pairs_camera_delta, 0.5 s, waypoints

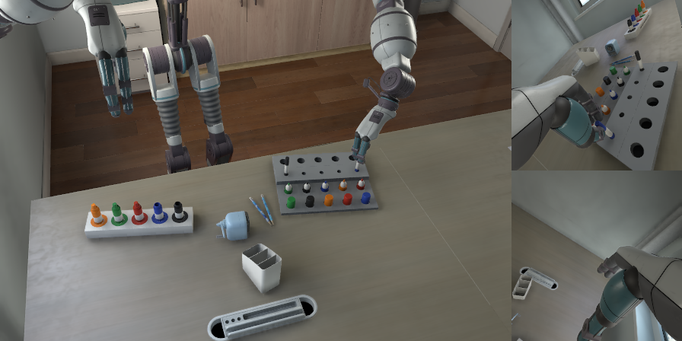R -271 -171 971, -1 71 70, 25 68 -69, 119, tips 21 -14 152, 30 130 154, 6 130 155. L 349 -56 1594, -6 74 67, 56 -53 64, 14, tips 22 -42 153, 30 -74 155, 6 -78 155. Camera 1932, 1 -71 -70

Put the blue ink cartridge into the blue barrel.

R: position x=+0 y=+0 z=+0 rotation rx=+0.0 ry=-0.3 rz=-0.2 | L: position x=+0 y=-1 z=+0 rotation rx=+0.1 ry=+0.1 rz=+0.2 grip=-14 thumb thumb_x=-1 thumb_y=-6 thumb_z=+1 index index_x=+0 index_y=+7 index_z=-2 middle middle_x=-1 middle_y=+1 middle_z=+0
